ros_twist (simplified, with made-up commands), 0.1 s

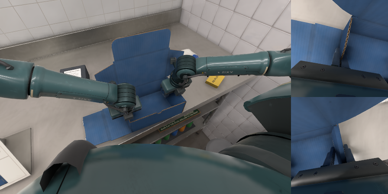R 420 -299 34, 29 -5 -96, -2 -100 4, 29. L 412 -78 18, 34 -1 -94, -2 -100 0, 2. Base. Head -24 51. Camera 96 -30 510, 57 -26 -78, -41 -91 0

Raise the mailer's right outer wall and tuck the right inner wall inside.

right_twist: {linear: {x: 0.004, y: -0.016, z: 0.001}, angular: {x: 0.26, y: 0.02, z: 0.04}}
right_gripper: {position: 0.021}
left_twist: {linear: {x: 0.000, y: 0.000, z: 0.000}, angular: {x: 0.00, y: 0.00, z: 0.00}}
left_gripper: {position: 0.000}
cmd_vel: {linear: {x: 0.000, y: 0.000}, angular: {z: 0.00}}
head: {pan: 0.00, tilt: 0.00}
